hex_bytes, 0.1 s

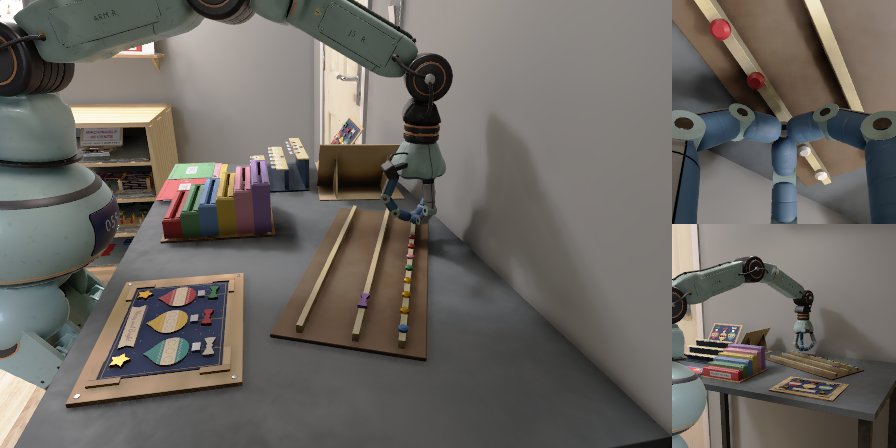R 147 300 706, 0 100 0, -32 0 95, 6, tips 0 -11 132, 9 6 132, -10 6 133. Base. Camera 336, 1 40 92, 100 -2 0

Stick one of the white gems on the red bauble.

8A27E377E8017FE80FFFF80080080080F7FB805800800800800800800
